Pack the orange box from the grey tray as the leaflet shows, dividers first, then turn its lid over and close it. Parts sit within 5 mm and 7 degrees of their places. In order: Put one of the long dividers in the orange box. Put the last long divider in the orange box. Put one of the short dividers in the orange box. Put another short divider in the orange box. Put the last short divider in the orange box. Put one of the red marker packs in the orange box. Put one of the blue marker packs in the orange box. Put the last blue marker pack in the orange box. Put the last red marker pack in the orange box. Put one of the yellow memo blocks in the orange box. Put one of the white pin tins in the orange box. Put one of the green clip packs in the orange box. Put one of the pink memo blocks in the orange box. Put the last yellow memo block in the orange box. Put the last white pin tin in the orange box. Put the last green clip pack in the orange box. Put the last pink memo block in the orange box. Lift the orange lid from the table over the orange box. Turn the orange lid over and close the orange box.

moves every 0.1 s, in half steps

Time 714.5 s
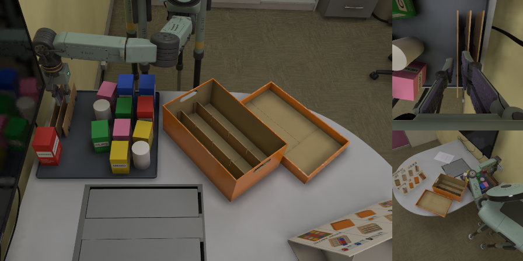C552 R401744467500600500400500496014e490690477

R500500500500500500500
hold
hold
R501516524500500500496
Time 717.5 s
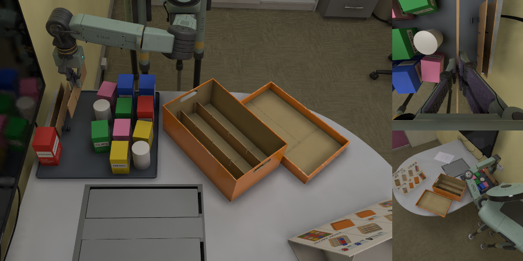C552 R416729473499600500400499505002e503683478

R615482489502518499500e606502506
R617490488501520497500e608512510
R619490487499520498500
R619490487499520498500
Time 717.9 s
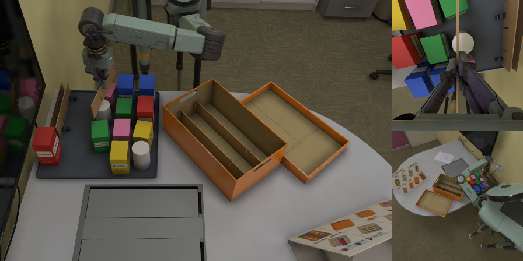C552 R438726471500600499401500517002e526685481

R615490489502518499500
R617490488502518499500
R618490489502520499500
R618490489501520497500e593502556
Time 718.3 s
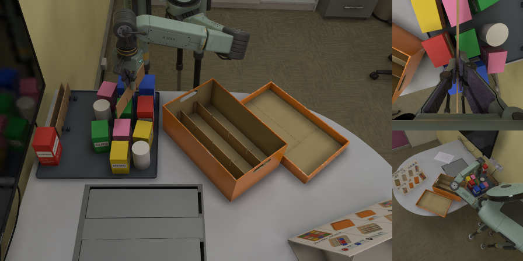C552 R462724469499600500405499530002e547689488

R617490488501520497500e587500561
R615488489499518498500e582496568
R615490489500518500500e576498571
R615490489502518499500e568490577
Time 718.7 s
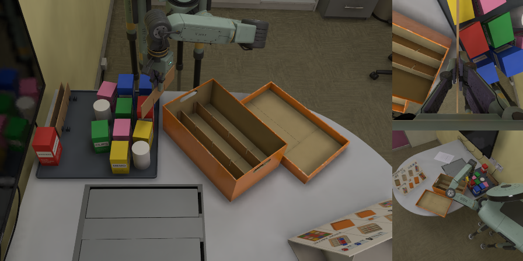C552 R489721466499600500410500545002e564688502

R617488488502520499500e562492578
R614488487499520498500e553490578
R613488488499518498500e543492572
R615490489499518498500e538490575
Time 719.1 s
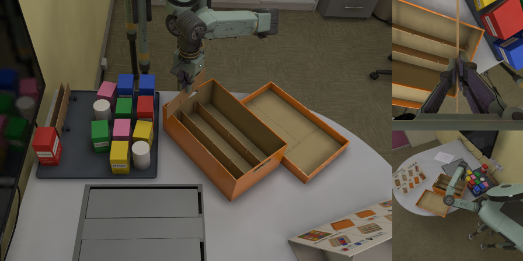C552 R513719464500600500417500556002e576687518

R611492489500518500500e533492569
R583510491500514500500e526508547
R545530495499508498500e517520520
R519528497
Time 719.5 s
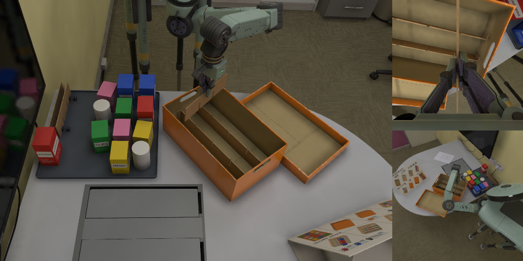C552 R528722462500600500422500563002e582689529

hold
hold
hold
R498526501500502500500
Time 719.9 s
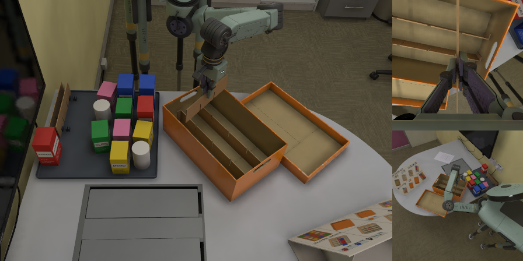C552 R528722462500600500422500563002e582689529

R498550501500504500500
R499562498500512500500e507508510
R499562498500520500500e506502512
R500560500500526500500e508516507
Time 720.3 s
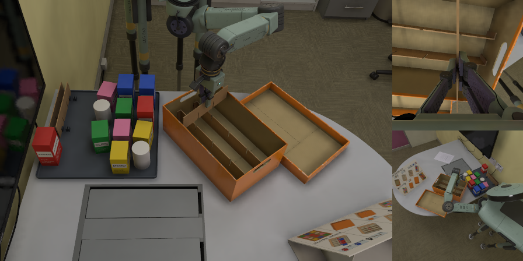C552 R528735462500600500430500571002e584691530

R501556502500524500500
R500550500500514500500
R500544500500506500500
R500540500
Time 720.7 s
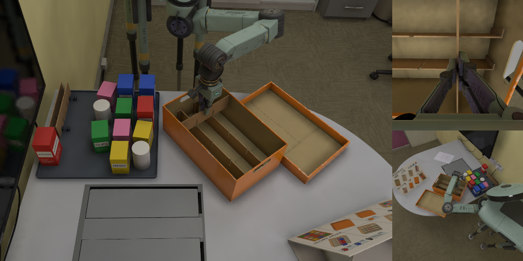C552 R528745462500600500437500577002e585697530

R500536500
R500528500
R500524500
R500524500
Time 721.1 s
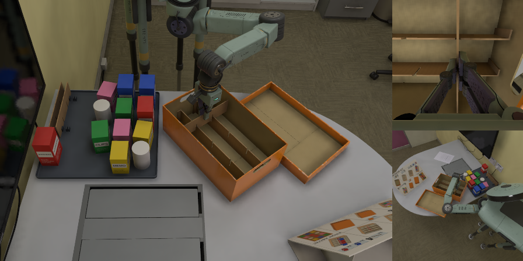C552 R528751462500600500437500577002e586700530

R500524500
R500528500
R500530500
R500530500
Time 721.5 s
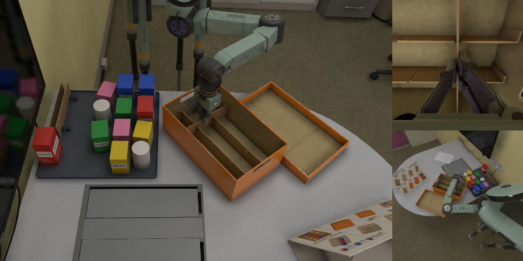C552 R528757462500600500437500577002e587703530

R500526500
R500516500
hold
hold
hold
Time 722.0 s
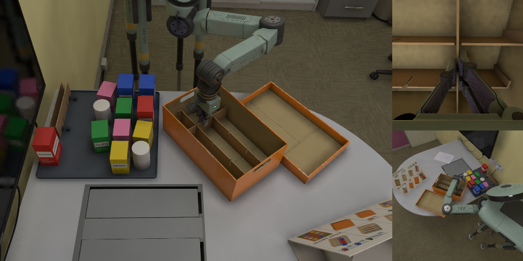C552 R528760462500600500437500577002e587705530

R500500500500500500510
R500500500500500500508
hold
hold
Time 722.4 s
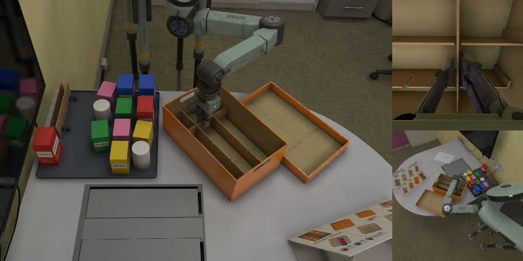C552 R528760462500600500437500577014e587705530

R500486500
R500460500
R500434500
R501422502
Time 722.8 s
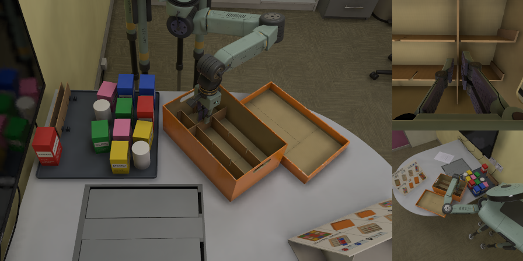C552 R528753462500600500437500577014e587701530

R498416501
R496416502
R479422506500496500500
R449434515500490500500
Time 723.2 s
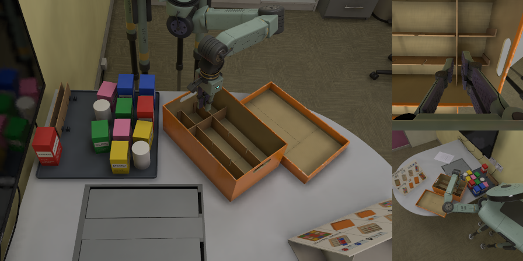C552 R526736463500600500436500577014e584692530

R421456525500484500500
R401478530500480500500
R393492532503478501500
R389496534503478501500e460480444
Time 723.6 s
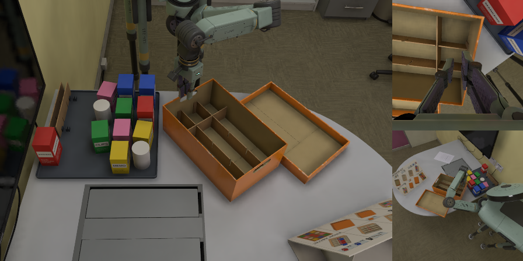C552 R510730468501600499428501569014e577683524

R389498534501478502500e458492434
R389498534499478503500e455502429
R390496536500478500500e446502424
R392496535500478500500e436508418
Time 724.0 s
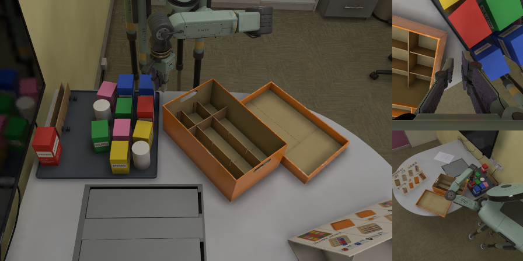C552 R485729476501600500417501555014e567682509

R389496534501478502500e426498425
R389498534501478502500e418500427
R393498532501478502500e412508428
R393496532501478502500e406506434
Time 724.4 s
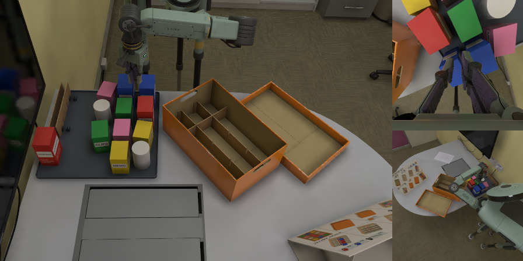C552 R462728483501600500409501541014e550682494

R390496531500476500500e398504440
R392498530500476500500e394502451
R390506518501478502500e393496462
R392516494499478503500e397508465
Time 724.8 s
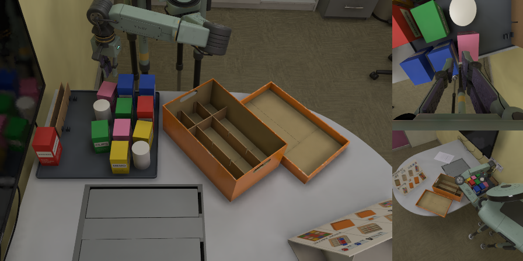C552 R439728488501600501403501526014e527682483

R396526472498480501500e401528465
R404534457498480501500e408530473
R406538447499482503500
R406538442499482503500
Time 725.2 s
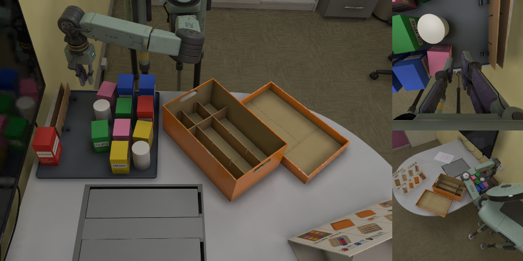C552 R418734481501600500401501512014e507686477

R407540442499482503500
R408538443498482501500
R421532450498484501500
R441526463498488501500
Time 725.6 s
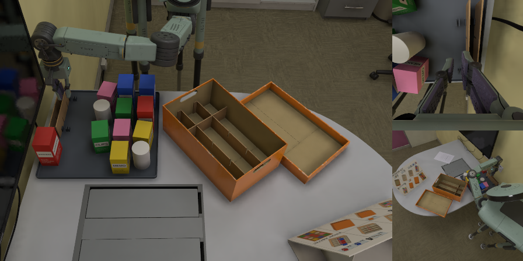C552 R399742471501600501400501500014e488690477

R467516474497492504500
R488506486
hold
R501500497
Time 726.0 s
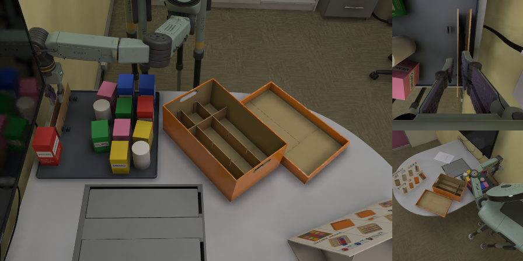C552 R395744468500600500400500496014e484692477

R499500498500500500500
hold
hold
R500516522500500500496
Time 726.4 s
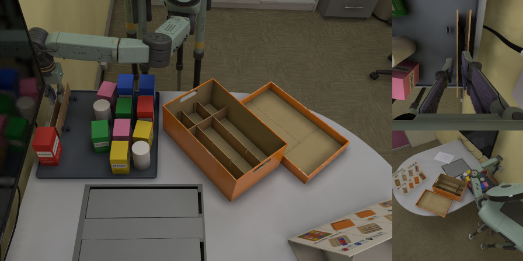C552 R395744467500600500400500496014e484692477

R499536543
R499554538
R499562521
R499558507
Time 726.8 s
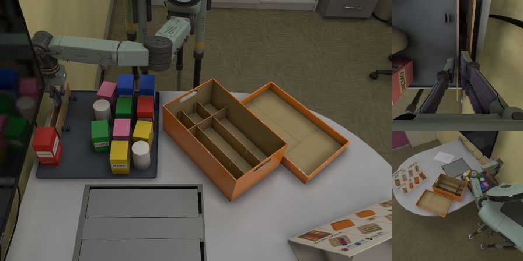C552 R394753474500600500400500496010e485695476

R499550503
R500528500
R500510500
hold
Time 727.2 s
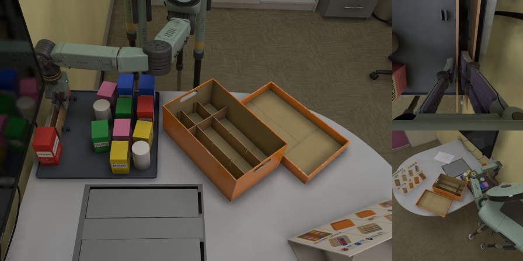C552 R394760474500600500400500496010e485698475

hold
R502500499500500500490
hold
hold
hold
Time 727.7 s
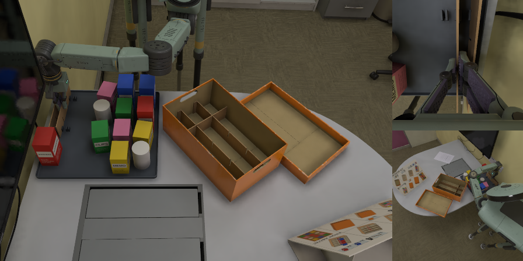C552 R395760474500600500400500496003e485698475

hold
hold
hold
hold
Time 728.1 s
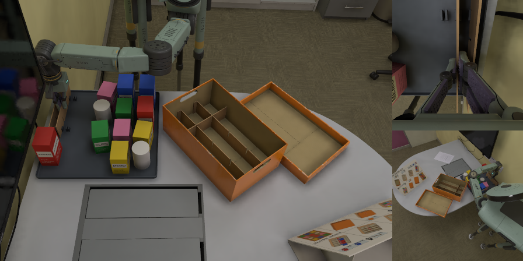C552 R394760474500600500400500496002e485698475

R500470500
R500438500
R500414500
R506408499
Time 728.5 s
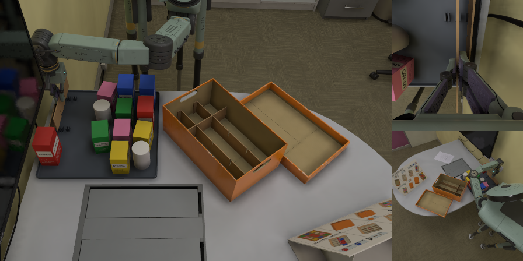C552 R395747474500600500400500496002e485693477

R521406496500504500500e513464509
R540412491500506500500
R567432486500510500500
R589450482499512498500
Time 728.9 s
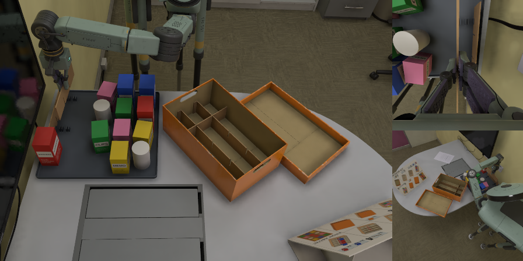C552 R405731472499600499400499501002e492686478

R605470478501514497500
R611484475502516499500
R615492475502516499500
R613492476502516499500
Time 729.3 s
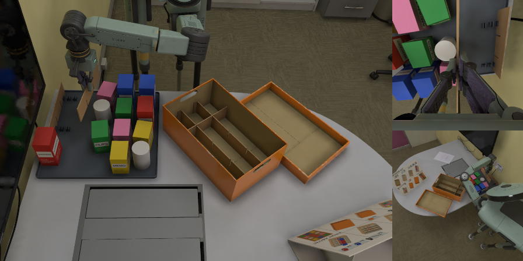C552 R425727468499600500401499511002e513685478

R614492478501516497500e598516513
R616492477501516497500
R612492477502516499500
R612490477500516500500
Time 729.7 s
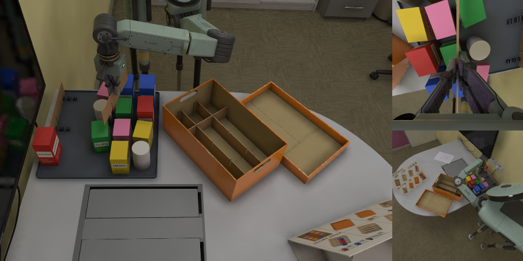C552 R451725463499600500403499524002e534688482

R613492476500516500500
R615490475499516498500e585496549
R613492474501516497500e578492552
R612490477501516497500e571498551
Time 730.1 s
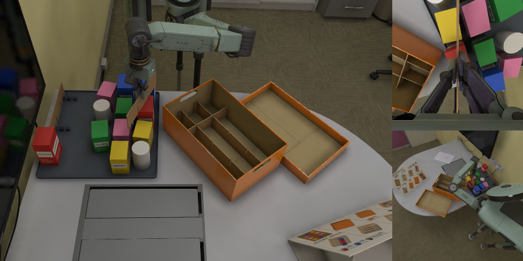C552 R475723458500600500406500535002e552689492

R613490476500516500500e568492559
R613492476500516500500e564494560
R613490476499516498500e557502554
R612490477499516498500e547492557
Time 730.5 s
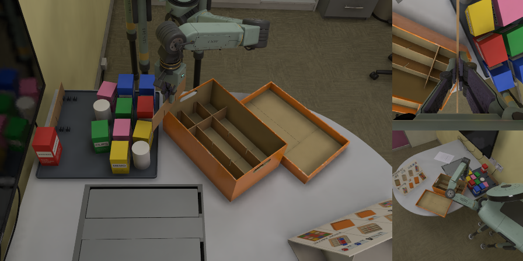C552 R499721453500600500411500546002e566689503

R613490476499516498500e542490557
R613490476500516500500e536498549
R612492477500516500500e529490548
R613492476499516498500e525490545
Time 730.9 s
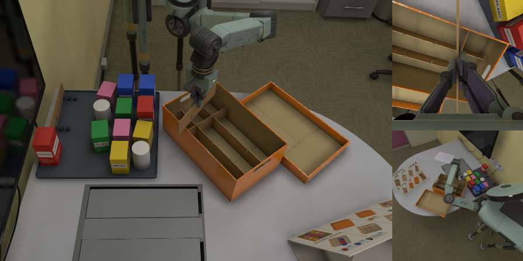C552 R523719448499600500417499555002e574688515

R612488477499516498500
R605496478499514498500
R581514483500510500500e515506521
R545530491499506498500e508492521
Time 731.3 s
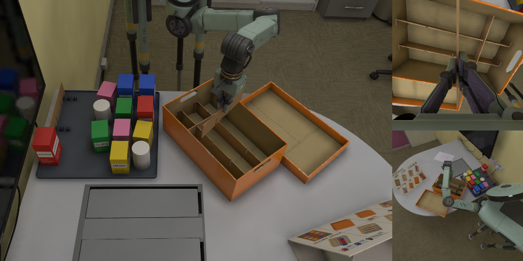C552 R542720444499600500422499562002e578689521

R518524495e503490514
R504510498499502498500e500494504
hold
hold
